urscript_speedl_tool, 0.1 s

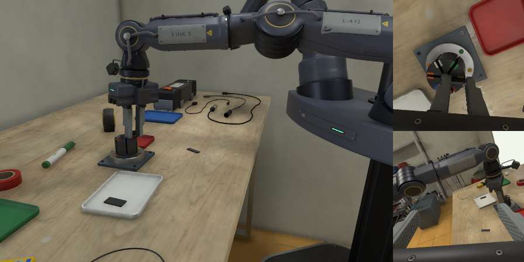R 96 38 997, -30 7 -95, -90 30 31, 110. L -151 248 697, -5 100 -5, 72 8 69, 19. Camera 319, 0 33 94, 100 -1 0

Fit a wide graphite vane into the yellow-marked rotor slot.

speedl(in_tool([0.000, 0.000, 0.000, 0.00, 0.00, 0.00]), a=5) # right
rq_move(0) # right
speedl(in_tool([0.000, 0.000, 0.000, 0.00, 0.00, 0.00]), a=5) # left
rq_move(175) # left
